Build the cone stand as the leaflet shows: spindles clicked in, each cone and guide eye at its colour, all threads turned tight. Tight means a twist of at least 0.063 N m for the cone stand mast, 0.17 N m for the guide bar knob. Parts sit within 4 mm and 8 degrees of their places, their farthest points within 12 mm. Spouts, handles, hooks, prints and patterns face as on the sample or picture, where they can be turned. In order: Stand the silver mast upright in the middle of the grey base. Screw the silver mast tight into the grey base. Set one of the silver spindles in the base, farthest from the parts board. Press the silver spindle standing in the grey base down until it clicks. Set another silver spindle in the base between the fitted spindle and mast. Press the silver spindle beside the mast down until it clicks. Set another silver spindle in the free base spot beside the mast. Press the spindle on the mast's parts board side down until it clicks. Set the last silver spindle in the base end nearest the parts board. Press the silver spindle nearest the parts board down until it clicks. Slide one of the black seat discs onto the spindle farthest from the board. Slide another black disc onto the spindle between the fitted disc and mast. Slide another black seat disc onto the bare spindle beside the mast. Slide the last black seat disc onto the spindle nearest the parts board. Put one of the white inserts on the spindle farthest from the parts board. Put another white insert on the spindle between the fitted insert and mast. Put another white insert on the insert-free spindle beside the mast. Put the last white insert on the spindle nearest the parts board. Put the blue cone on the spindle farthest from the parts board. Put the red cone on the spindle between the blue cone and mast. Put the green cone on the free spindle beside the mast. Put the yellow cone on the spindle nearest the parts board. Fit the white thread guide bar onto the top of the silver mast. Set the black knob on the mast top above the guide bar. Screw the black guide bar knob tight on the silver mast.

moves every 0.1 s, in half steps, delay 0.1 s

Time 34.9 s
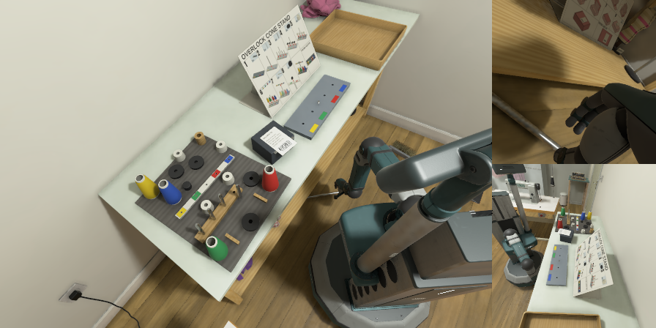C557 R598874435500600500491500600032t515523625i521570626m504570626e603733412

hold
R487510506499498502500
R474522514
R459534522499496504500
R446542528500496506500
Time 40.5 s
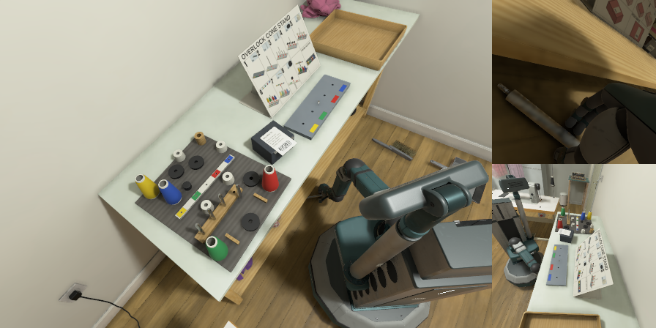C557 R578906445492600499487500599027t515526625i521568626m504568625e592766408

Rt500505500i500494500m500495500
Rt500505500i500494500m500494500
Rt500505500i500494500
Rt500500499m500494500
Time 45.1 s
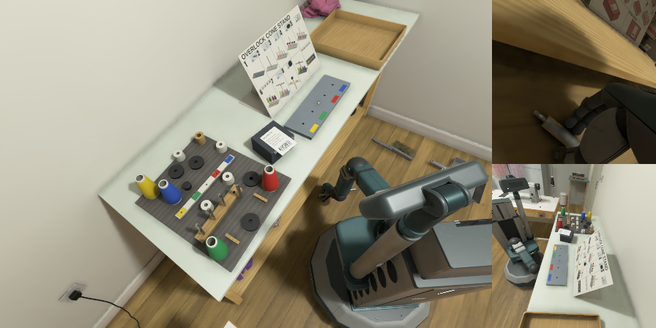C557 R583905445495600499487500599029t515525624i521569625m504569625e595765409

R492500499
hold
hold
R497504501500500500500
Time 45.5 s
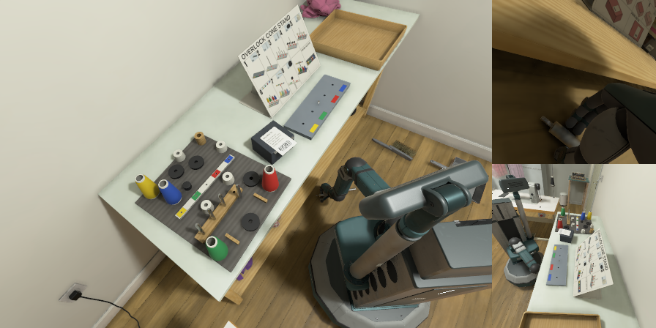C557 R581905445494600499486500599029t515525624i521569625m504569625e593765409

R497506503t500505500i500496500m500495500
R497504501
Rt500505500m500495500
R501504498500500500500t500504500i500496500m500495500
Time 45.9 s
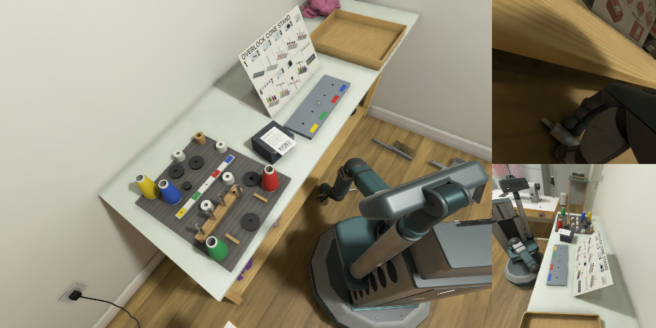C557 R580906445494600499486500599025t515527624i521567625m504567625e593766408

Rt500504500m500495500
Ri500496500m500495500
Rt500504500i500496500m500495500
Rt500499500i500496500m500494500
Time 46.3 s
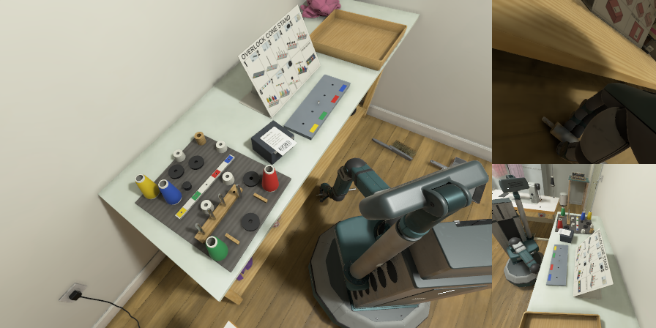C557 R580906446494600499486500599015t515532624i521562625m504562626e593766408

R499504496i500501500
Rt501504499i500499499m500498499
Rt501507498i500498499
hold
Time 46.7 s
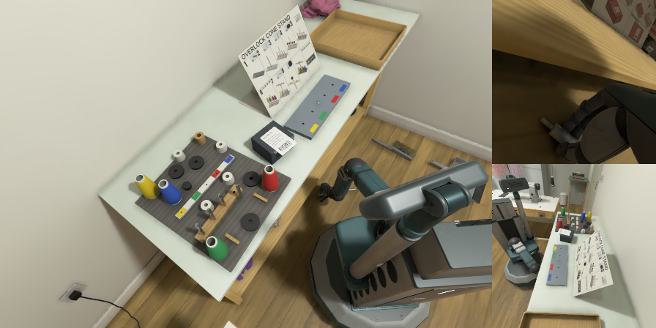C557 R580906446494600500486500599015t515531625i521561625m504560626e593766408

Rt500505499
hold
hold
R501490498499502502500t500505499i500496499m500497499
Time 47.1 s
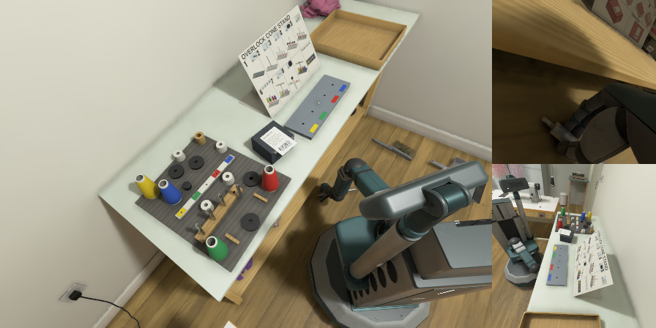C557 R580906445494600499486500599013t515533624i521561625m504561626e593766408

R503478499
R503468503t501506499
R503464503
R506462502500500500500
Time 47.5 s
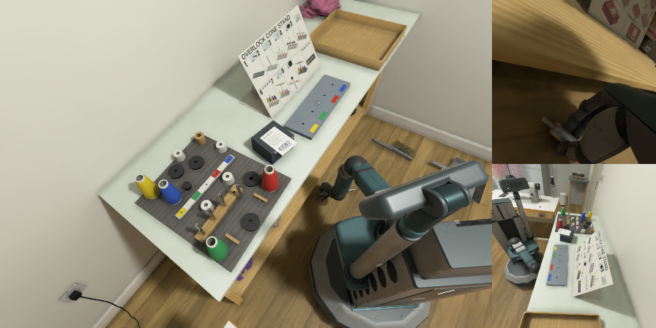C557 R580902445493600499487500599013t515532624i521560625m504561626e593762410

R508462501
R508464501499500497500
R508464503
R510464501501500498500
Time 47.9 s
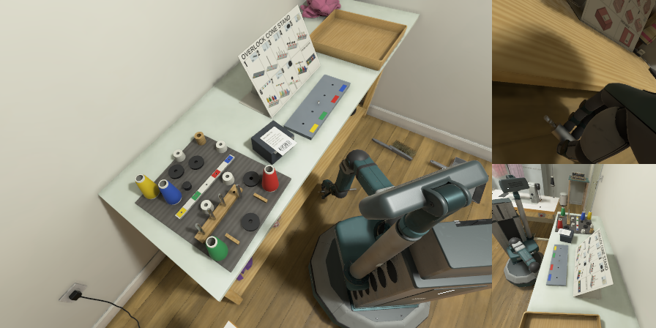C557 R582894445494600499487500599013t515533625i522560625m504561626e594754412

R512464502501500498500
R515466501
R516466501499500497500
R516466503
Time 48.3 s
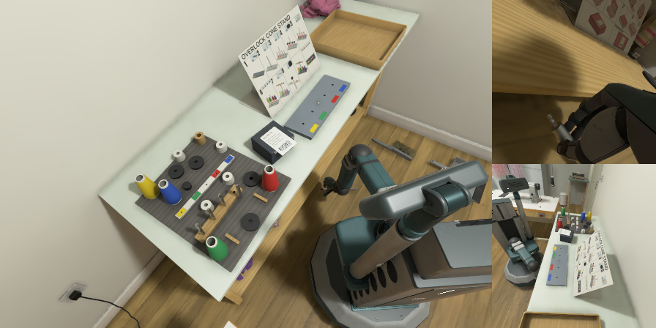C557 R584886446495600500488500599012t515533625i522561625m504560625e595746413

R516468503501500496500
R518472502
R516474501t500506498i499495499m500499500
R510484501499500497500
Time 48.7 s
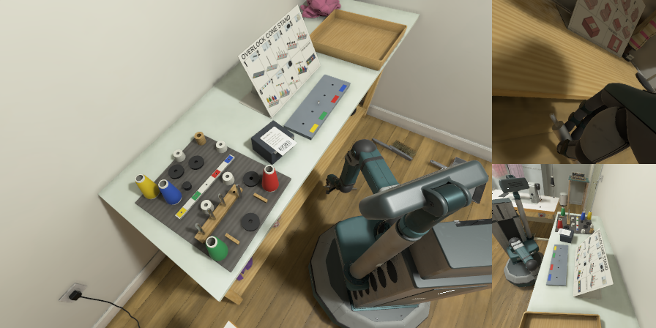C557 R588879446497600500488500599011t515533625i522561625m504559625e597739414

hold
hold
hold
R492512499
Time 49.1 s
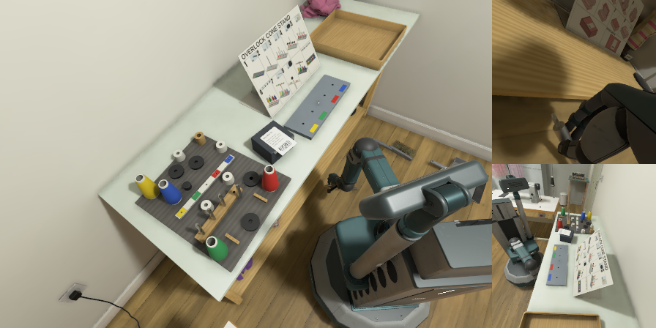C557 R589877446498600499487500599011t514534624i521561626m504559625e598737414

R485524499501500503500
R482532496501500504500
R482534498
R482538498499500504500
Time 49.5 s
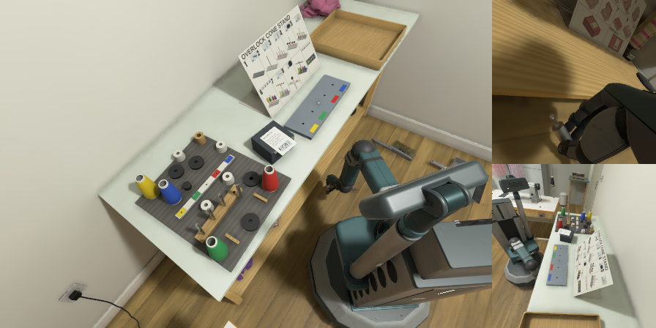C557 R587882446497600500487500599011t514534624i521561626m504559625e596741414

R482540496
R484540497m500498499
R487538500501500503500
R487538500
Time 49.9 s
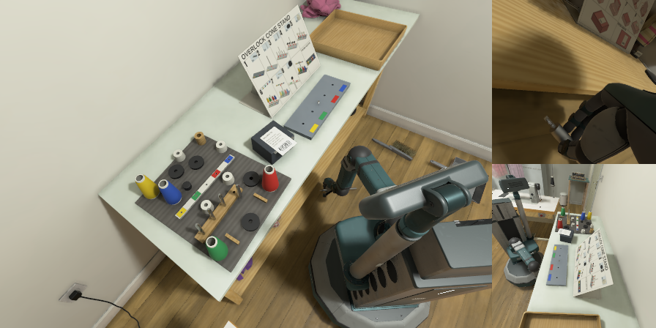C557 R583891446495600499487500599010t514534624i521560625m504559625e594750413

R490540499499500502500
R492540497499500502500t500499502i500499501m500497501
R492540497t500499502
R494534498t500501501i500498501m500497501
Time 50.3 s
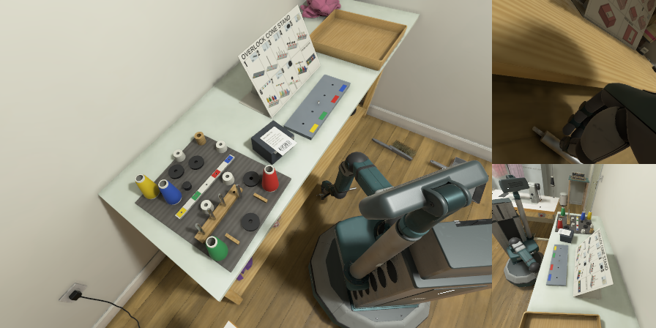C557 R581899446493600499487500599002t515539623i521556624m504557625e593759411

R498526499t500493500i500506500m500508500
R499516497t500486500i500514500m500513500
Rt500484500m500516500
R501510498t501485500m500508500
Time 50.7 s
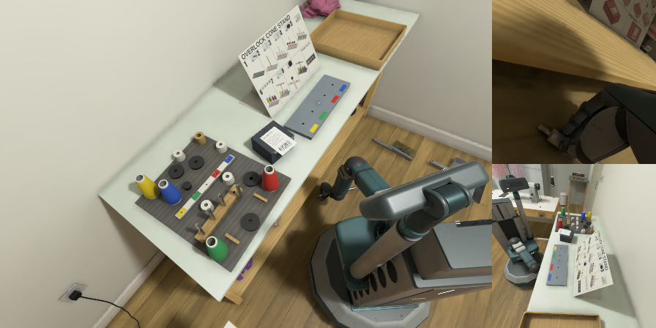C557 R580904445493600499487500599012t515534624i521560625m504561625e593764409

Rt500495500
Rt500501500
hold
Rt500503500
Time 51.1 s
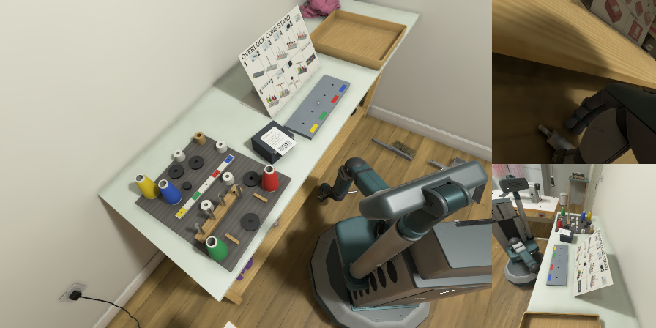C557 R580905445493600499487500599032t515522624i521569625m504570625e593765409

hold
hold
hold
hold
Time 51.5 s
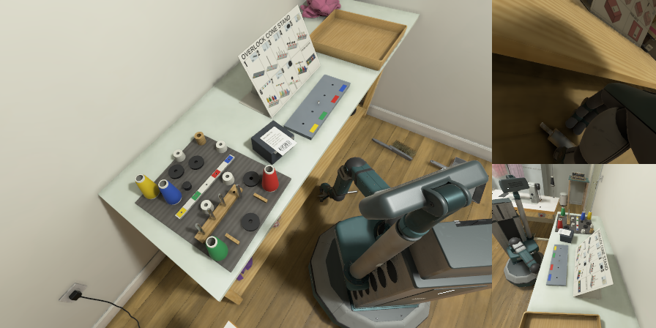C557 R580905445493600499487500599030t515524624i521569625m504570625e593765409

hold
hold
hold
R499488502
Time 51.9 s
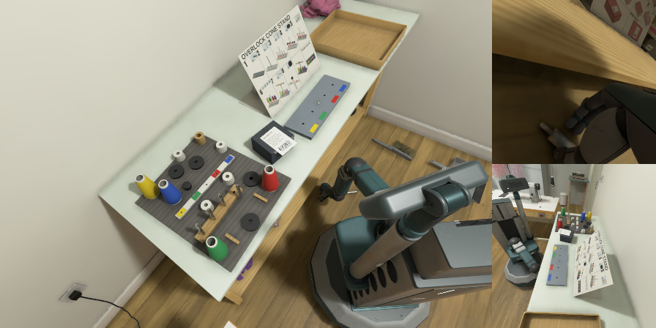C557 R580905445493600499487500599030t515525624i521569625m504570625e593765409

R501476504
R505474498500502500500
R509476486
R513480479500502500500
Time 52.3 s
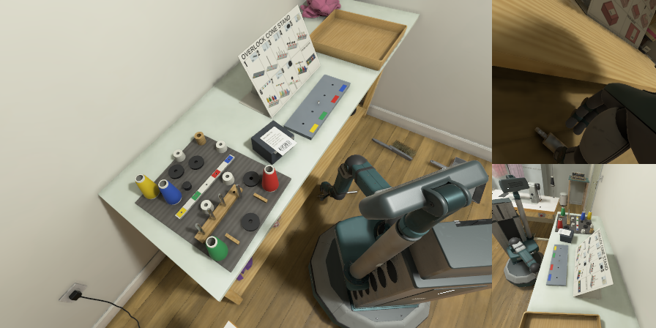C557 R580901445493600499488500599029t515525624i521569625m504569625e593761410

R513484479500502500500
R509492486
hold
hold
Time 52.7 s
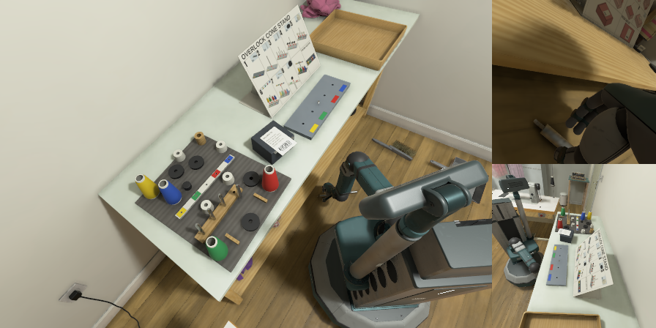C557 R583898441493600499489500599029t515525624i521569625m504569625e594757411

R500500500
hold
Rt500496501i500505501m500496498
Rt499485502i498517502m500483486
Rt500473501i496527501m501474467
Rt500469498i495530497m502481461
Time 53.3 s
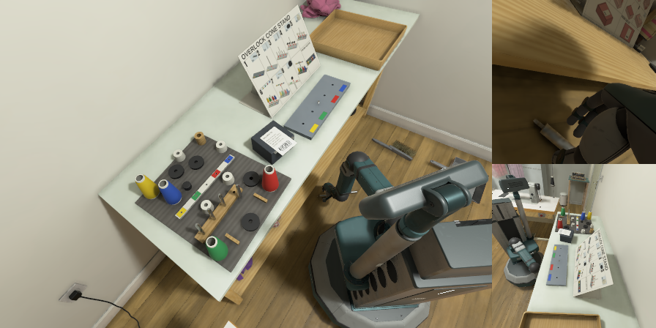C557 R583898441493600499489500599038t515516626i520580627m504558617e594757411

Rt500477497m501492469
Rt500487497m501499481
hold
Rm500500495
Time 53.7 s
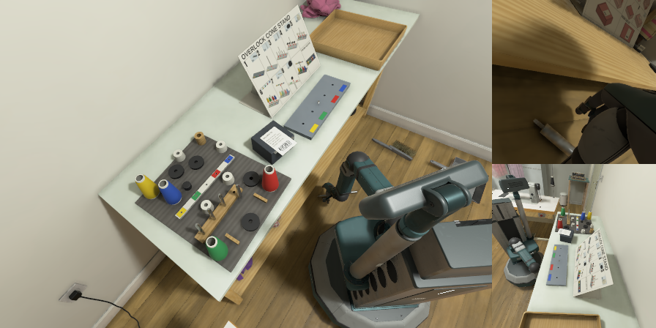C557 R583898441493600499489500599070t515489623i515603625m506544578e594757411

Rt500505501i499493501m500500498
R497502501t500512502i499487501
R497506501499502502500t500515501i500489500
R497508501t500513497
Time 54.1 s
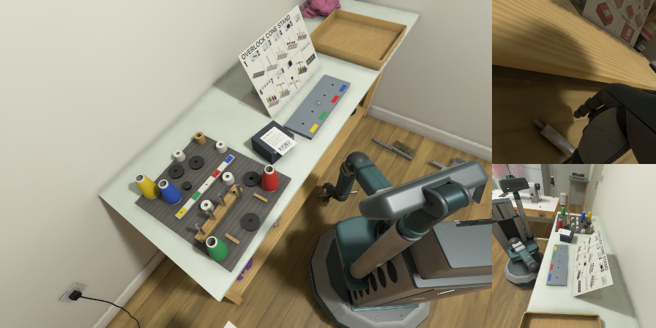C557 R583898442493600499489500599057t515496625i515592627m506544575e594758411

R497508503t500510492i500493489
R497508503t501511485i501489482
R497508501501502503500t501510485i501490484
R497508501t501511489i501491491
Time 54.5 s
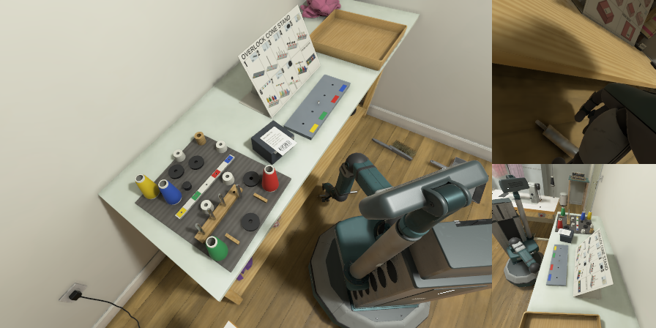C557 R582900442492600499490500599034t516512614i516580612m506544575e594759411

R497508503t500507496i499501500
R495508502t499503498i500498499m500500498
R496508501499500502500t501504499i501495499m500500499
R497508501499502502500i501495499m500499500
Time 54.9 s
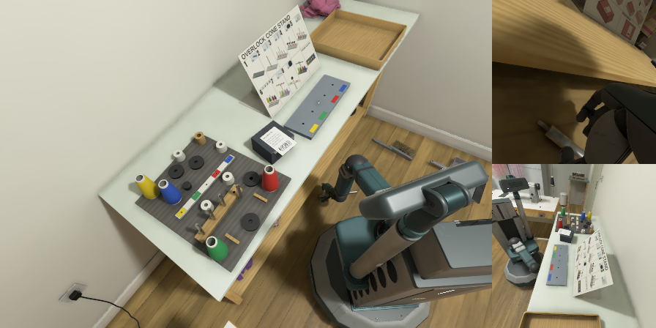C557 R581902443491600499491500600025t516520607i516576608m506544574e593761410

R497508503t501503500i501495500m500500501
R497508503
R497508501i500498500
R497508501499502502500t500501500
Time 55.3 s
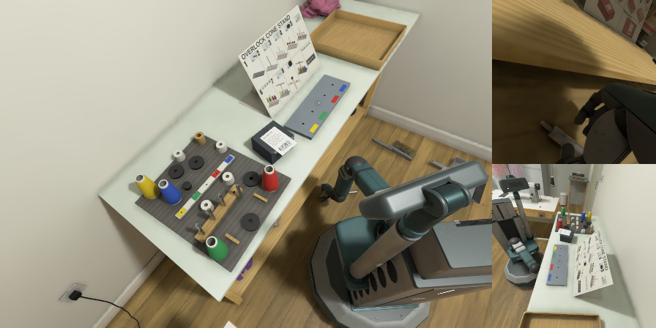C557 R580903443490599499491500600019t517523606i517570608m506544574e593763409

R497510501t500499500i500499500
R499512502t500501499i501497499m500500497
R499516502t500501500i500499500m500499500
R500518500i500501500m500500501
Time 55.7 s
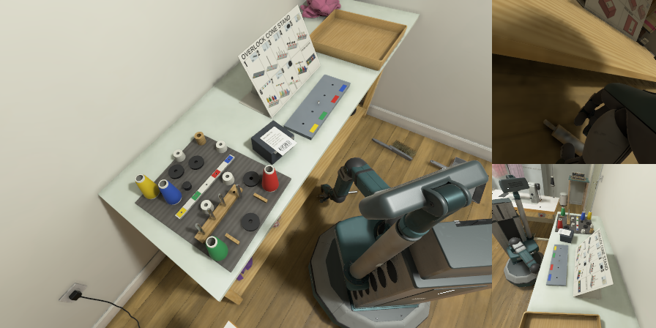C557 R580906443489599499492500600017t517524606i517568607m506544573e593766409

R501520498
R500518500
R500516500
hold
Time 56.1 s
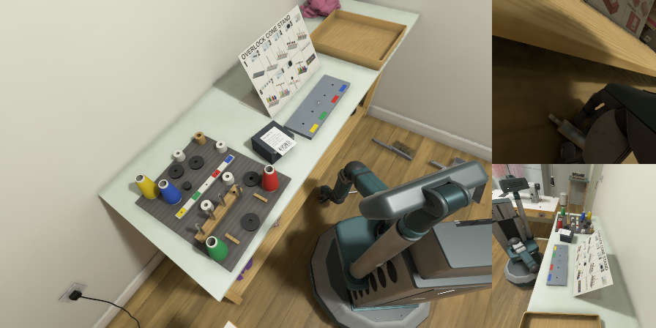C557 R580910443489599499492500600017t517524606i517570608m506544575e593770407

R500502500
Rt500505500i500495500
hold
Ri500495500
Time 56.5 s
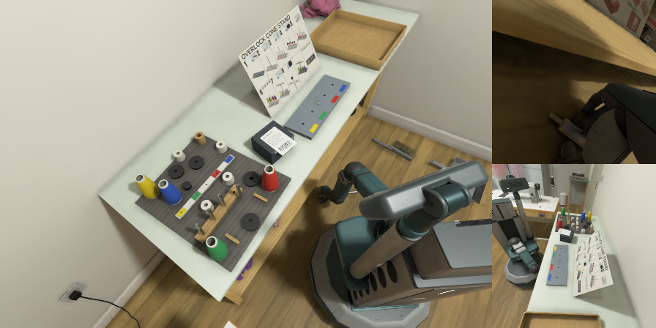C557 R580911443489599499492500600014t517526607i517568608m506544574e594771407

Rt501502500i501495500
Ri501495500
Rt501501500i501495500
Rt500503500i500495500
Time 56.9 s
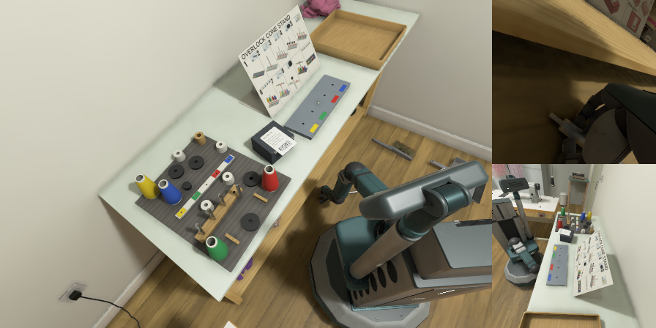C557 R580911443489599499492500600008t518530607i518562608m506544574e594771407

Rt500504500i499500500
Rt500503500
Rt500501499i501497499m500500499
Rt500501498i501495498m500500497
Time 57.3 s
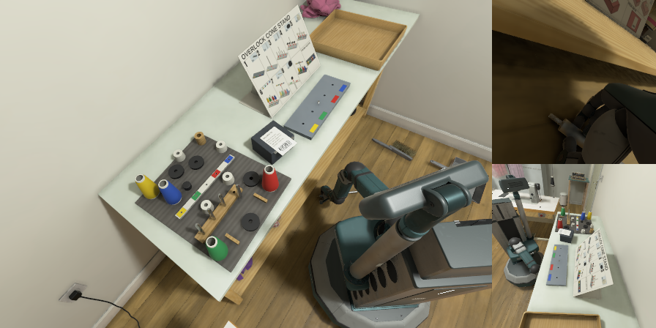C557 R580911443489599499492500600005t518532607i518561608m506544574e594771407

hold
Rt500502499m500500497
Rt500502499m500500497
Rm500500497
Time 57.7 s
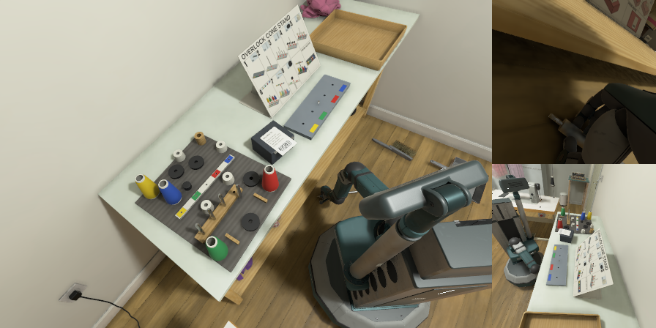C557 R580911443489599499492500600004t518532606i518559608m506544571e594771407

Rm500500497
hold
hold
R500488500
R503474499
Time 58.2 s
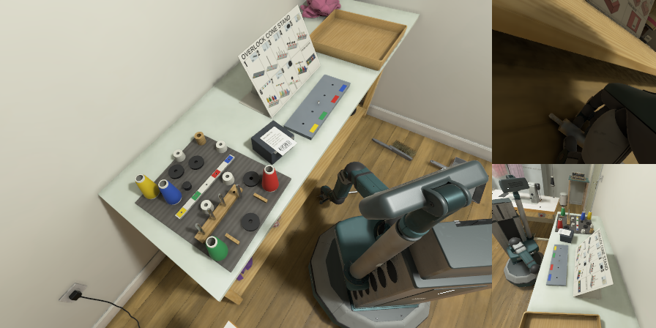C557 R580911443489599499492500600004t518532606i518559608m506544567e594771407

R504464501
R504460499501498498500
R506458500
R508458501
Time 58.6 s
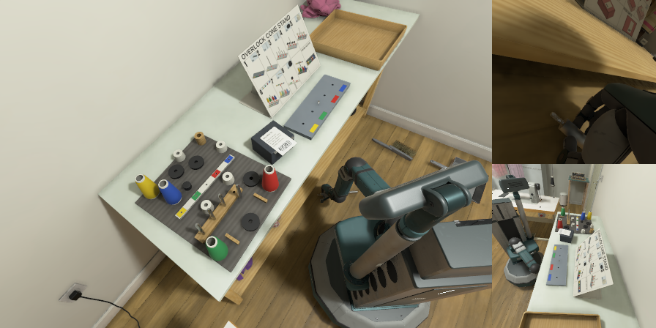C557 R581904443490599499492500600004t518532606i518560608m506544567e593764409

R510458501499500497500
R512460502
R514460503
R516460503501500498500
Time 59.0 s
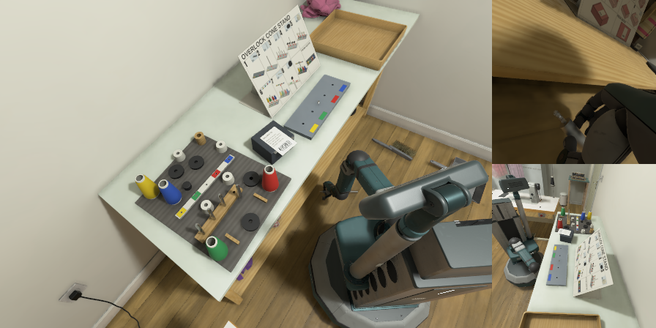C557 R583895443491600499492500600004t518532606i518560608m506544567e594755412

R516462501501500498500
R519464500501500498500
R520462503501500496500
R522462503
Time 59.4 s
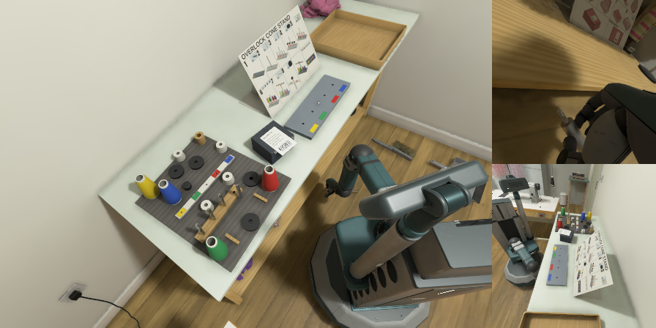C557 R586887443493600500492499600004t518532606i518560608m506544567e596746414

R523464501503502499500
R525466502503504499500
R525470502503504499500
R523474501503502499500
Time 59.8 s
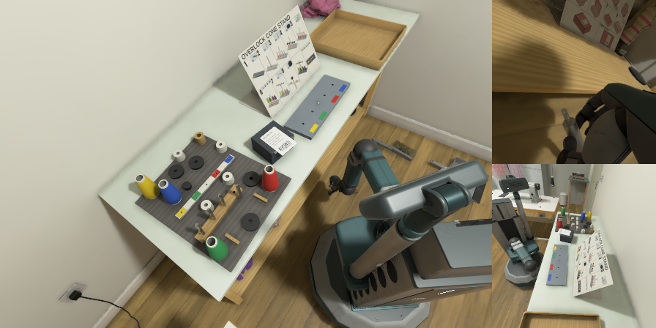C557 R591879444495600502494498600004t518532606i518560608m506544567e600739415

R515484501503502499500
hold
hold
hold
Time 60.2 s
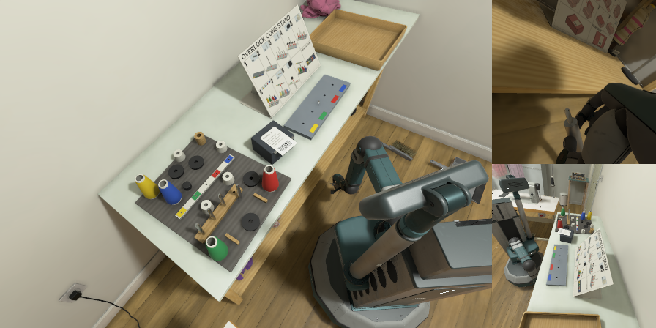C557 R594875444495600504495496600004t518532606i518560608m506544567e602736415

hold
R510488501501502498500
R521478501503504499500
R529472502504506499500
R531472502504506499500
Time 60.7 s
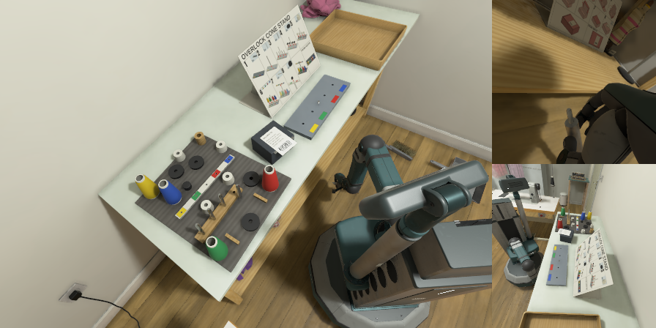C557 R597872444496600505497495600004t518532606i518560608m506544567e603734415

R534472501504508499500
R535474502504508499500
R535476502504510501500
R537476502504512501500
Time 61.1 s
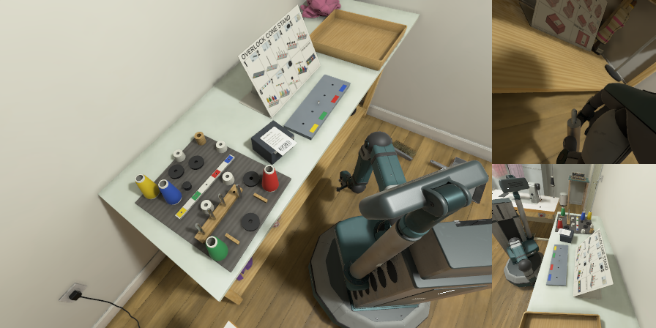C557 R603867445496600508502492600004t518532606i518560608m506544567e608729415

R539478503504512501500
R539480503501512503500
R540482501501512503500
R539482503501514503500
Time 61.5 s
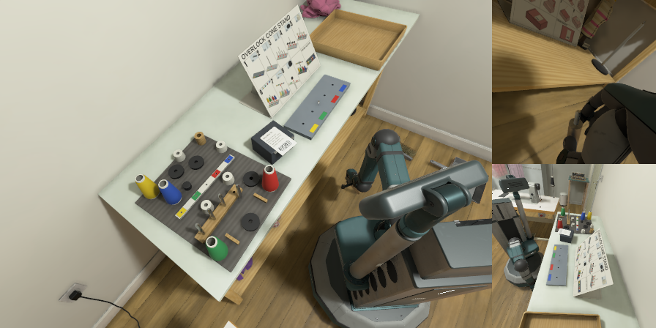C557 R612862446495599511512490599004t518532606i518560608m506544567e614725414

R537486502501514504500
R535488502501514504500
R535488502501514504500
R534490501499514504500
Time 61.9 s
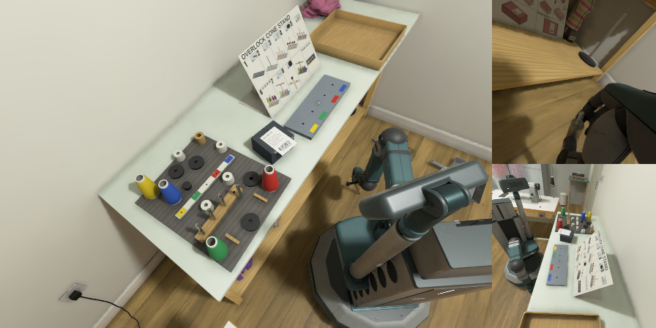C557 R620859446493599513523489597004t518532606i518560608m506544567e620722413

R534492501499514504500
R534492501499514504500
R531494502499514504500
R529496502499512504500
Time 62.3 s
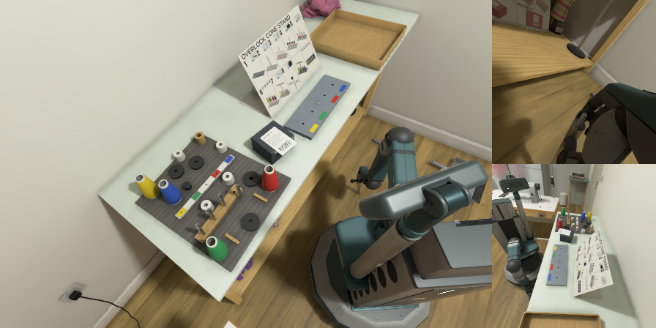C557 R626857446490599512533491594004t518532606i518560608m506544567e625720412

R529496502498514506500
R529496502498514506500
R529498502496512505500
R527498501496512505500
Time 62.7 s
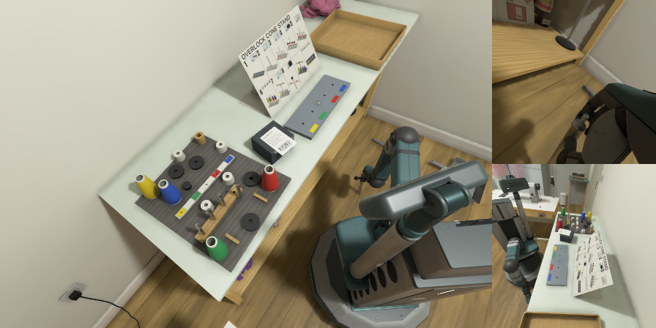C557 R632856447487598512542494590004t518532606i518560608m506544567e629719411

R525498500496512505500
R523500500496512505500
R519500500497510503500
R516500501499508504500
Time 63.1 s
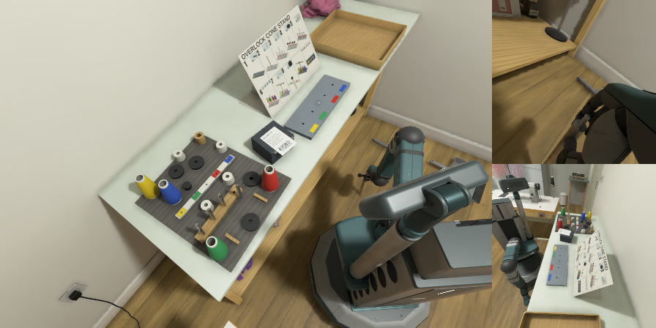C557 R637856447484598511550499587004t518532606i518560608m506544567e633717410

hold
hold
hold
R505496491500502500500t500502499i501494498m500501498
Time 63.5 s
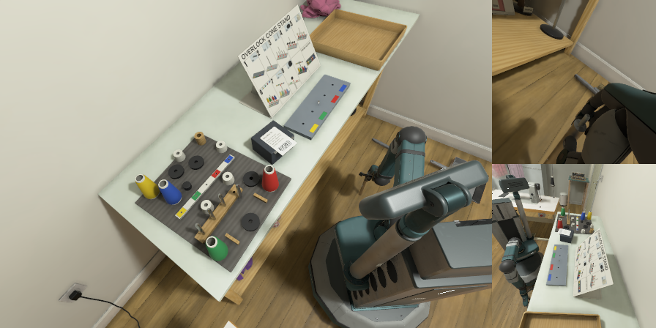C557 R638856447483598511552500585004t518532606i518560608m506544567e634717410

R510492484t500503499
R508482488500502500500m500500497
R504474493m500500498
R504470495
